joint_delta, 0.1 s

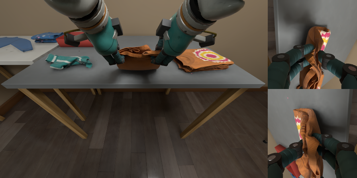R joints 77 51 -82 122 32 -72 -76, 485 -79 910, 65 15 -74, -76 12 -64, 4, tips 0 -15 146, 12 6 147, -12 7 147. L joints 109 40 -116 120 -143 58 134, 484 53 912, 65 -12 -75, 76 14 64, 2, tips 0 14 146, 12 -5 148, -12 -5 147. Torso joints 487. Base. Head 0 45. Camera 189 0 1046, 71 0 -71, 0 -100 0

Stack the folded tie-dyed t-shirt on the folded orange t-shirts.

R548518524462622534432496t500535479i500473484m500472483 L554523500463620418407498t500466479i500530482m500526484 B500500500
